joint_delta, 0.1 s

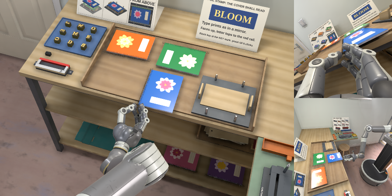R joints 32 91 30 95 -2 -94 123, 781 -12 22, 100 3 0, 3 -84 -54, 7, tips 0 -15 175, 30 6 176, 0 16 179, -30 5 176. Torso joints 819. Base. Camera -32 -344 1303, 56 19 -81, 32 -95 -1

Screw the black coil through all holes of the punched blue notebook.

R558544559495422548689493t500506497i500500500m500491497r500500500 T503 B500500500
